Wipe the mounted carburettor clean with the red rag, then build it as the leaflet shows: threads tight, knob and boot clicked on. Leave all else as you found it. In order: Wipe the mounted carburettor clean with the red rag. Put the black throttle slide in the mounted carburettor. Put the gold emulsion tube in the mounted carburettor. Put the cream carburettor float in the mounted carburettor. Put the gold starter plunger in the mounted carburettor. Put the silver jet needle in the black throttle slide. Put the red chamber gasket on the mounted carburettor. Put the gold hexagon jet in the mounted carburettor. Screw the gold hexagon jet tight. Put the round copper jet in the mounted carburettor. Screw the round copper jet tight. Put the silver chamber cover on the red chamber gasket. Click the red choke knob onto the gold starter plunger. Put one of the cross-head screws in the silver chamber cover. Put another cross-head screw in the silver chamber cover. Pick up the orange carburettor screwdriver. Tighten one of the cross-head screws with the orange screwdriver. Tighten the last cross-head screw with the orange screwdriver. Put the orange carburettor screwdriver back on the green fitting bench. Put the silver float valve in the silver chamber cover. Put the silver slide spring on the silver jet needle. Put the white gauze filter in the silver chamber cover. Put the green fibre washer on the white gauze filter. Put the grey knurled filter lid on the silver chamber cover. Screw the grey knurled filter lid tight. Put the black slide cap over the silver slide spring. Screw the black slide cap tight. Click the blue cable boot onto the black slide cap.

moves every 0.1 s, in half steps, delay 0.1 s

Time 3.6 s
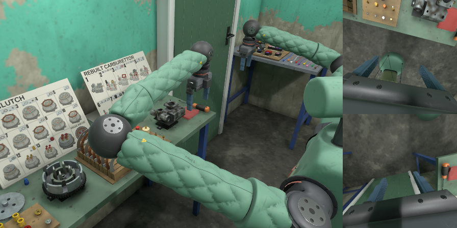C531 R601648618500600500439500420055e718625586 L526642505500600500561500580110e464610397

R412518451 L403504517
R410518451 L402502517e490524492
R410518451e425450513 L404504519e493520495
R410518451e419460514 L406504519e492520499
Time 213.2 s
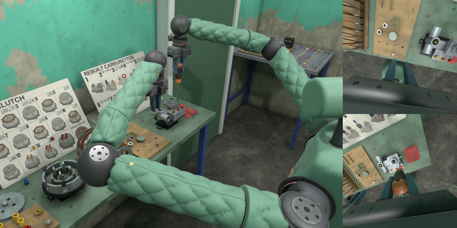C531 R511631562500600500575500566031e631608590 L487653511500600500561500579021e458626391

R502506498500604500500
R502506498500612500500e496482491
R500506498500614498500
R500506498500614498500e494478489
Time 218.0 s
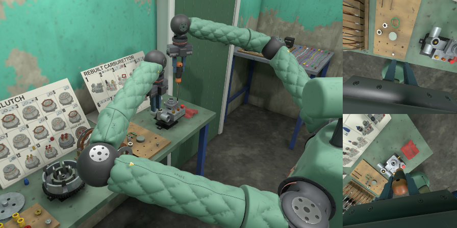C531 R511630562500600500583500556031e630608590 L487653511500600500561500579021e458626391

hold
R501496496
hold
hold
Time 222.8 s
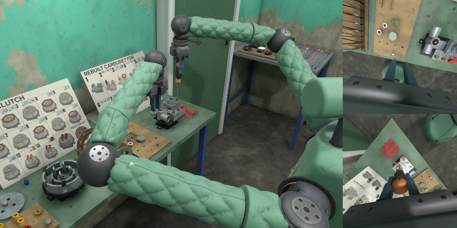C531 R512631562500600500558500418031e634598586 L487653511500600500561500579021e458626391

R500496500502388500500e477532510
R500498498500388500500
R500496498500386500500e475532508
R500498500500388500500
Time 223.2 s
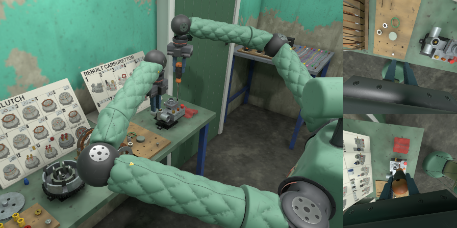C531 R511631562500600500599500490031e632604589 L487653511500600500561500579021e458626391

R500496498500390500500e475530506
R497496496500388500500
R497496496502400500500e476526504
R500498498500442500500
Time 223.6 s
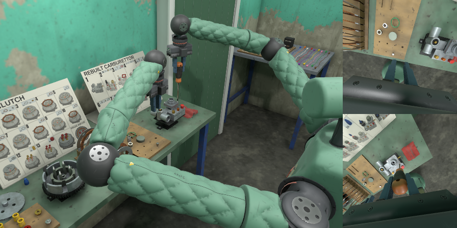C531 R511630563500600500577500564031e630609590 L487653511500600500561500579021e458626391

R501496496500480500500
hold
hold
hold
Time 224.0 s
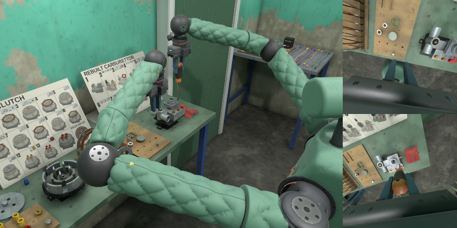C531 R511630562500600500571500570031e629610590 L487653511500600500561500579021e458626391

R500506498
R500516500500508500500
R502512500500546500500e496502499
R504508497500590500500e499486494
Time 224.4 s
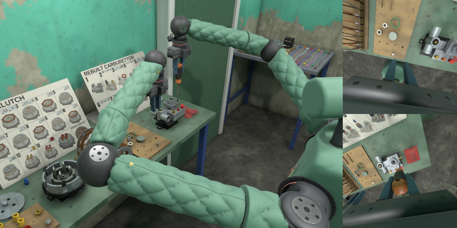C531 R511632563500600500581500559031e630610590 L487653511500600500561500579021e458626391

R503508495500608500500e499486494
R501508496500614498500e497484492
R501508496498616498500e495484493
R501508496500616500500e497484492
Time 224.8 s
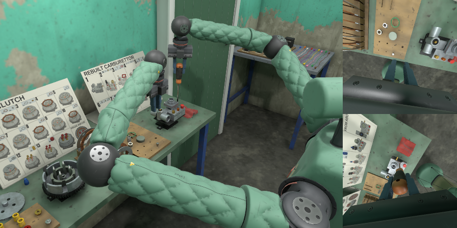C531 R512632562500600500598500480031e633604589 L487653511500600500561500579021e458626391

R501508496500614500500e496482491
R501508496500612500500e494482489
R499508494500616500500e494480489
R499508494500616500500e490478488
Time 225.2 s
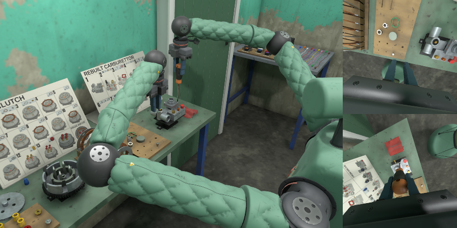C531 R512632562500600500551501414031e634598586 L487653511500600500561500579021e458627391

R499508494498616500500e492478487
R499508496498616500500e494478487
R497508496498618500500e491476485
R497508496498618500500e489476484
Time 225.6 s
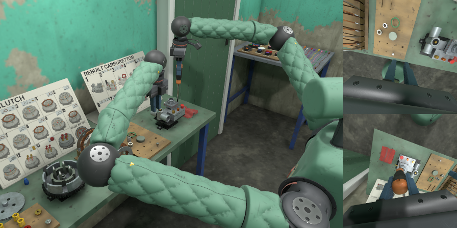C531 R511632561500600500468500405031e636591583 L487653511500600500561500579021e458626391

R497508496500616500500e489476484
R497508496500614500500e489474482
R498508498498616500500e488472480
R498508500498616500500e488474480
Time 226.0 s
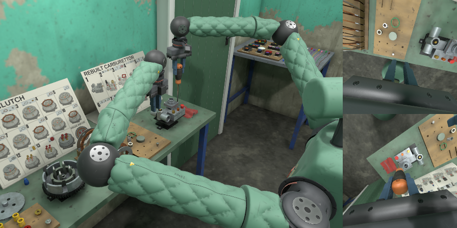C531 R511632561500600501408500461031e636583578 L487653511500600500561500579021e458627391

R498508500498618500500e486472478
R498508500500616500500e486470476
R498508500500620500500e485468472
R500508500500622500500e485466470
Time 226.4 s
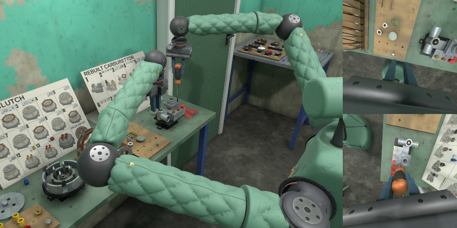C531 R510632561500600500411500546031e637575572 L487653511500600500561500579021e458627391

R500506500500612500500e485468470
R502496500500564500500
R502490500500512500500
R502488498500450500500e484522515
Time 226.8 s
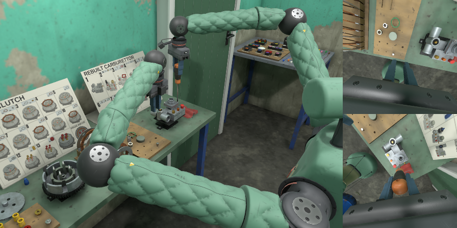C531 R510632562500600500443500582031e637570568 L486653511500600500561500579021e458627391

R503490495500404500500e483540529
R505494493500384500500e480550536
R503498495500382500500
R503498495500386500500e479548530
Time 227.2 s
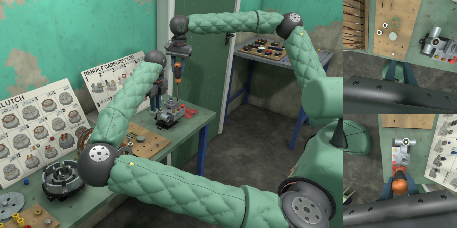C531 R510631561500600500401500517031e637578575 L487653511500600500561500579021e458626391

R503498495500386500500
R505496495500386500500e480542524
R506498497500386500500
R504496497500390500500e479540520
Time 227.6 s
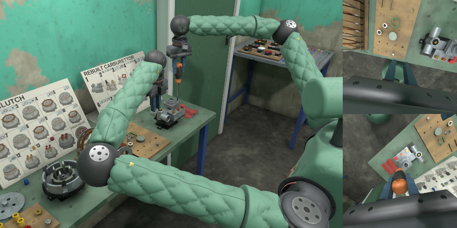C531 R511631561500600500423500437031e636586580 L487653511500600500561500579021e458626391

R504498499502388500500
R504496497502388500500e479538518
R504498497500386500500e478538516
R502496500500386500500
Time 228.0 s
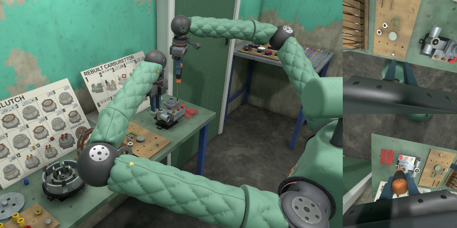C531 R512631561500600500496500400031e635593584 L487653511500600500561500579021e458626391

R502498502500386500500e478538514
R502496502500388500500
R502496500502388500500e478534512
R500498500500388500500
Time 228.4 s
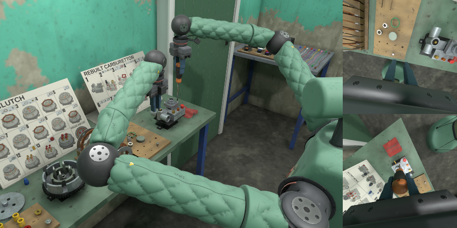C531 R512631562500600500572500431031e634600587 L487653511500600500561500579021e458626391

R500496498500384500500e475532508
R498498498500388500500
R498496498502386500500e477530506
R498498498502386500500
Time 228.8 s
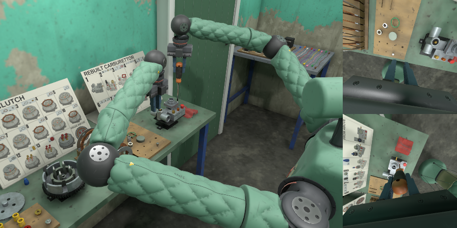C531 R511631563500600500600500510031e631606589 L487653511500600500561500579021e458626391

R497496496500386500500e477530506
R498498498500400500500
R500496498500446500500
R501498496500482500500
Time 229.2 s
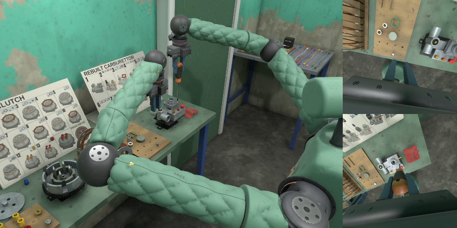C531 R511631563500600500572500569031e629611591 L487653511500600500561500579021e458626391

hold
R502496498
R502498498500500500500
R502508498
R502514498500514500500e492506499
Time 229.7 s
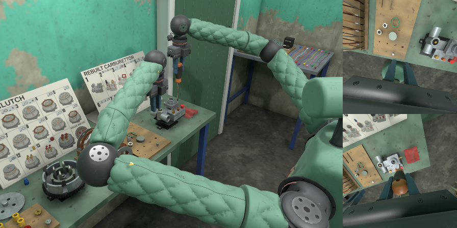C531 R511631563500600500571500570031e629612591 L487653511500600500561500579021e458626391

R502508498500556500500e495494497
R504508497500596500500e497488494
R501508496500610498500e497484492
R501508496498614498500e497486492
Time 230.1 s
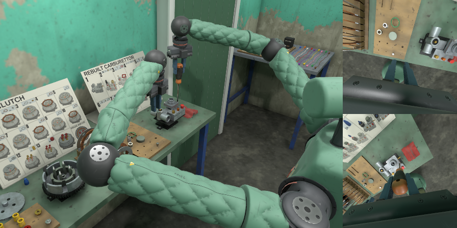C531 R512632563499600500596501528031e632607590 L487653511500600500561500579021e458627391

R501508496500614498500e497486492
R503508495500618500500e497484492
R501508494500614500500e497482492
R501508494500616500500e494482491
